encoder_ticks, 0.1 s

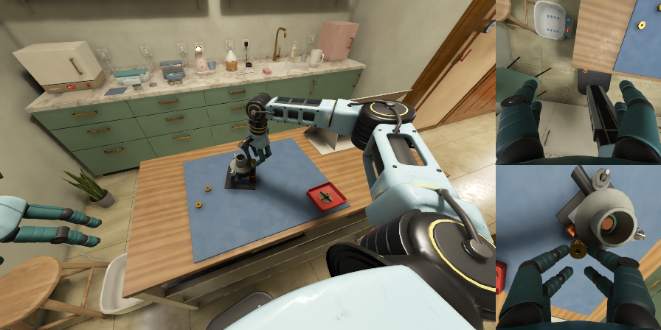R joints 94 53 -101 87 -87 82 -164, 527 -296 118, 0 0 -100, 95 30 0, 23, tips 19 -20 131, 19 20 131, -19 17 131, -19 -16 131. L joints 130 63 -104 126 -62 98 -27, 352 213 296, 0 0 -100, 0 -100 0, 112, tips 19 66 131, 19 -66 131, -19 -66 131, -19 66 131. Torso joints 743. Base. Head -28 47. Camera 124 -38 584, 60 -33 -73, -47 -88 0
3119,2652,897,3038,1054,2980,180,23,19,-20,131,19,20,131,-19,17,131,-19,-16,131,3533,2762,864,3478,1339,3158,1735,112,19,66,131,19,-66,131,-19,-66,131,-19,66,131,743,0,0,2048,1726,2577

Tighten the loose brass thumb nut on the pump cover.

3122,2660,890,3051,1054,2976,309,6,19,-10,128,19,4,126,-19,5,127,-19,-4,126,3532,2763,864,3480,1337,3157,1736,112,19,66,131,19,-66,131,-19,-66,131,-19,66,131,744,0,0,2048,1728,2578
